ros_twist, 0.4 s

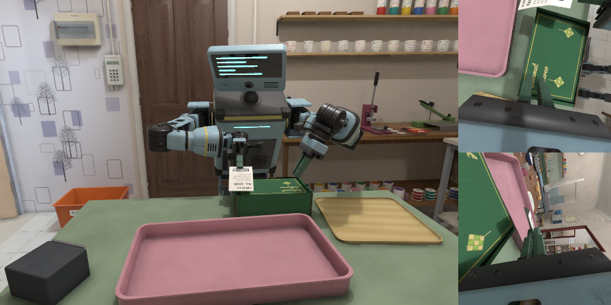R 583 -108 164, 97 -11 -20, 20 -2 98, 0. L 621 77 152, 1 -48 -88, -100 3 -3, 12. Base. Camera 1501 -225 472, -96 8 -27, 9 100 -1

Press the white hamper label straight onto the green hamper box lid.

right_twist: {linear: {x: -0.122, y: 0.191, z: -0.023}, angular: {x: 0.02, y: 0.01, z: 0.11}}
right_gripper: {position: 0.000}
left_twist: {linear: {x: 0.000, y: 0.000, z: 0.000}, angular: {x: 0.00, y: 0.00, z: 0.00}}
left_gripper: {position: 0.012}
cmd_vel: {linear: {x: 0.000, y: 0.000}, angular: {z: 0.000}}
